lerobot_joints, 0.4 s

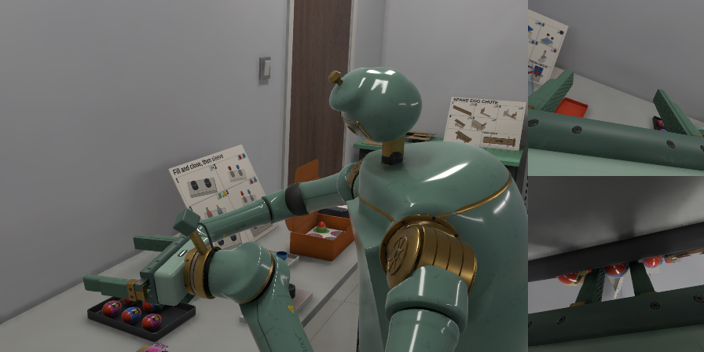R joints 64 57 -67 86 135 -43 123, 612 -231 24, 40 75 -53, -88 47 0, 32. L joints 36 50 -2 141 54 -66 -124, 553 247 322, 94 -35 -7, -33 -93 13, 110. Torso joints 199. Base. Camera 336 1022 650, 2 -97 -24, -100 -3 2
{"right_j1.pos": 64.3, "right_j2.pos": 56.7, "right_j3.pos": -66.5, "right_j4.pos": 85.6, "right_j5.pos": 134.6, "right_j6.pos": -43.1, "right_j7.pos": 123.2, "right_grip.pos": 29, "left_j1.pos": 35.7, "left_j2.pos": 50.1, "left_j3.pos": -2.1, "left_j4.pos": 140.6, "left_j5.pos": 54.5, "left_j6.pos": -65.6, "left_j7.pos": -123.7, "left_grip.pos": 100, "t1.pos": 199.1, "forward.pos": 0.0, "left.pos": 0.0, "turn_left.pos": 0.0}

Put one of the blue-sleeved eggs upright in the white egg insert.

{"right_j1.pos": 65.7, "right_j2.pos": 58.8, "right_j3.pos": -66.6, "right_j4.pos": 88.0, "right_j5.pos": 134.5, "right_j6.pos": -43.8, "right_j7.pos": 125.5, "right_grip.pos": 27, "left_j1.pos": 35.6, "left_j2.pos": 50.1, "left_j3.pos": -2.1, "left_j4.pos": 140.7, "left_j5.pos": 54.5, "left_j6.pos": -65.6, "left_j7.pos": -123.7, "left_grip.pos": 100, "t1.pos": 199.1, "forward.pos": 0.0, "left.pos": 0.1, "turn_left.pos": 0.0}
